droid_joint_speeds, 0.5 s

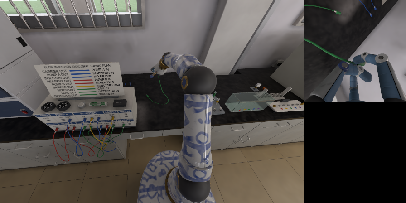R joints 7 32 11 78 6 29 -17, 750 45 286, 65 16 -74, 72 17 67, 14, tips 0 28 102, 7 0 129, -9 -1 129. Torso joints 543. Base. Head -5 47. Camera 19 144 747, 68 -6 -73, -9 -100 0

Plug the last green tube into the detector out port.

[-0.05, -0.29, -0.07, -0.13, -0.02, 0.18, 0.19, 0.92, 0.000, 0.000, 0.000, 0.000, 0.000, 0.000, 0.000, 0.000, 0.000, 0.000, 0.000, 0.000, 0.000, 0.00, 0.00]
